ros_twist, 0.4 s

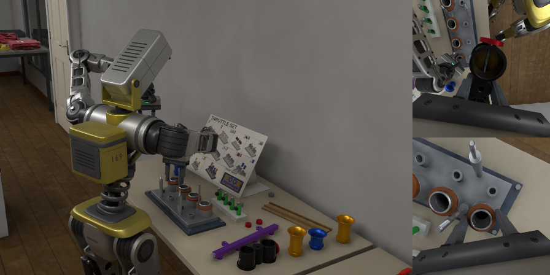R 425 91 76, -17 -4 -99, -23 97 0, 60. L 310 140 343, 0 -1 -100, -73 68 -1, 37. Base. Camera -1027 -1138 931, 76 56 -33, 60 -80 2

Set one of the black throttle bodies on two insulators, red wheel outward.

right_twist: {linear: {x: 0.000, y: 0.000, z: 0.000}, angular: {x: 0.00, y: 0.00, z: 0.00}}
right_gripper: {position: 0.070}
left_twist: {linear: {x: 0.000, y: 0.000, z: 0.000}, angular: {x: 0.00, y: 0.00, z: 0.00}}
left_gripper: {position: 0.001}
cmd_vel: {linear: {x: 0.000, y: 0.000}, angular: {z: 0.000}}
